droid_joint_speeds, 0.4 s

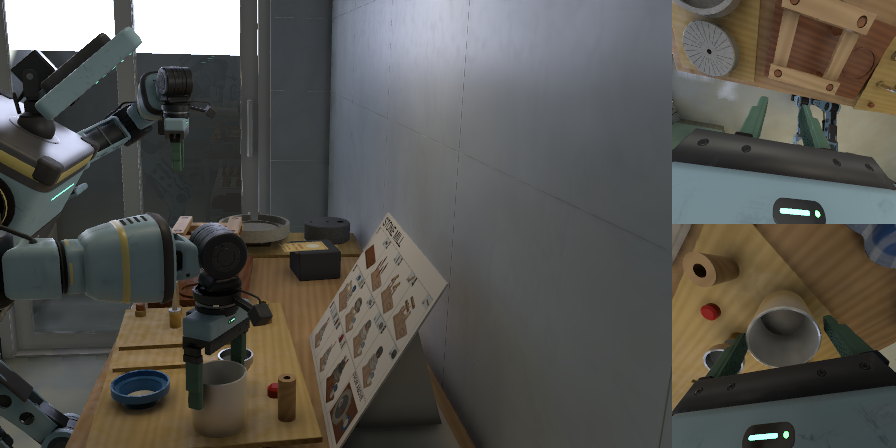R joints 121 70 -91 92 -90 90 -129, 506 -470 877, -2 0 -100, -49 -87 1, 104. L joints 144 67 -77 122 117 -114 61, 371 316 1081, 0 1 -100, -2 -100 -1, 44. Torso joints 357. Base. Camera 561 -1394 1358, 12 96 -24, 99 -12 3

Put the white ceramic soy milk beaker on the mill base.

[-0.01, 0.00, 0.00, 0.00, 0.00, -0.01, 0.00, 0.42, 0.00, 0.00, 0.00, 0.00, 0.00, 0.00, 0.00, 0.60, 0.000, 0.000, 0.000, 0.000]
